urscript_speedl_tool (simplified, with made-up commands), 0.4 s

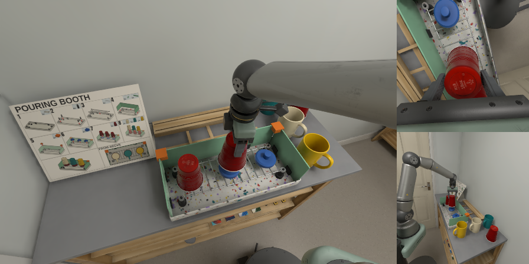R 108 460 325, 1 100 0, 1 0 -100, 67. Base. Camera 682, -1 78 62, 100 1 0

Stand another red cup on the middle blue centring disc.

speedl(in_tool([-0.010, 0.001, 0.027, 0.00, 0.00, 0.00]), a=5)
rq_move(102)
set_base([0.000, 0.000, 0.000])
